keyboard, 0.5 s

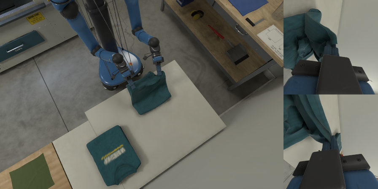R -61 1048 384, 46 47 -76, 25 -88 -40, 6. L 132 1046 489, 20 46 -86, 11 -89 -45, 4. Base. Camera 1243, 0 95 30, 100 0 0

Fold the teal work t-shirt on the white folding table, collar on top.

R> a1 x6 L> x4 B 46 -2 0.0
